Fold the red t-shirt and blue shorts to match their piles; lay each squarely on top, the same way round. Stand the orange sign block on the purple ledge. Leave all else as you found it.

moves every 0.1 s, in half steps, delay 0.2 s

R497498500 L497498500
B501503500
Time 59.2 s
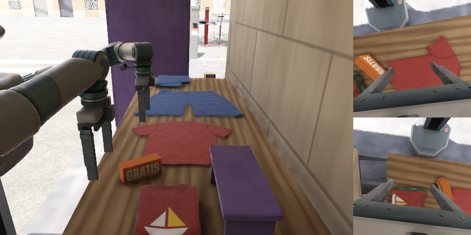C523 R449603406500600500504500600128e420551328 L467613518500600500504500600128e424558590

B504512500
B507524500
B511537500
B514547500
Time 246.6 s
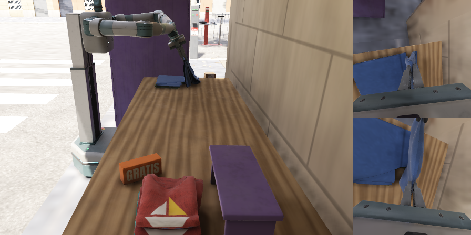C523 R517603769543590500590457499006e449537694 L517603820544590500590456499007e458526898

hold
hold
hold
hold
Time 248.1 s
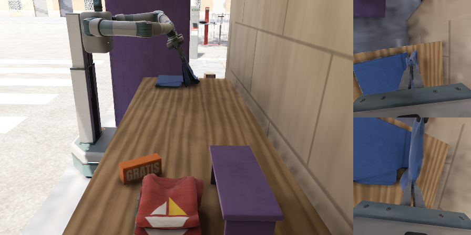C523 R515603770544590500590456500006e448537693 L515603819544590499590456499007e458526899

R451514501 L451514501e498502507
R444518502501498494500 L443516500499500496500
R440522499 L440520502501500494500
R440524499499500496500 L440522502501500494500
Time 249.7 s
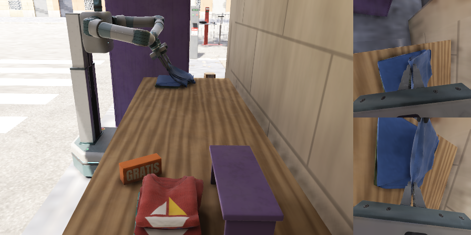C523 R485620770553585500585447500006e444550686 L486620819553585500585447500007e458538900

R456544500 L453544500501500494500e505540486
R454546502498500494500 L453546500501500494500
R456546500499500496500 L456546500499500496500
R457544502501500494500 L458544501499500496500
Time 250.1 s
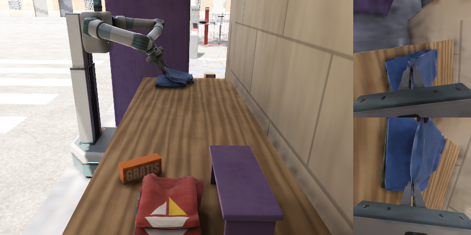C523 R478628770556583500583444500006e443559687 L478628819556583500583444500007e458547897

R463540500501500494500e492536503 L463540500499500496500
R468534501 L468536501499500496500
R473528500 L473528500
R480520500499500498500 L480520503500500497500
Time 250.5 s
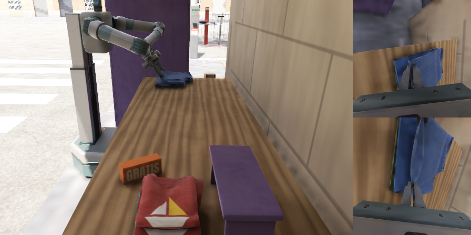C523 R472635770558581500581442500006e441565687 L472635819558582500582442500007e458554895

L488510501
hold
hold
hold
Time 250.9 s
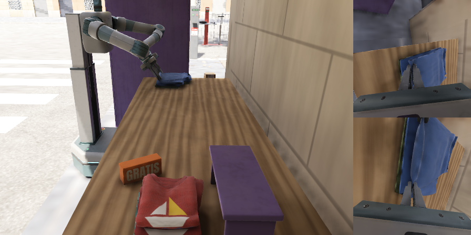C523 R469639770559581500581441500006e441568688 L469639819559581500581441500007e458558894

L497498500
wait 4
R492498503 L492498503
R488498504500500500508 L488498504500500500507
L486496505500500503500
R490494503500500503519 L491494504500500503512
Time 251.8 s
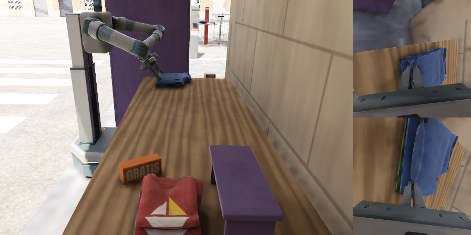C523 R469639770559581500581441500006e441568688 L469639819559581500581441500007e458558894

R494492502501500504500 L494492502499500506500
R497490502500500507511 L497490500499500506511
R498490501 L497488500500500507500
R497490500500500507500 L497488500500500507500
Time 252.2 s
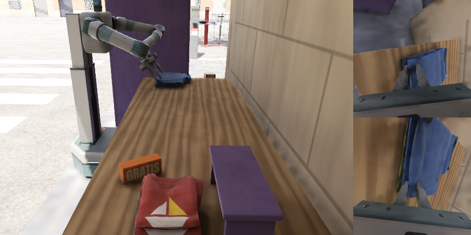C523 R467638770557582500582443500036e441567688 L467638820557582499582443500036e458557895

R490490500500500507500 L490490500500500507500
R481488501500500510500 L481490501500500510500
R470486503499500516500 L470488503501500514500
R460480502499500523500 L461480501501500522500e503468510
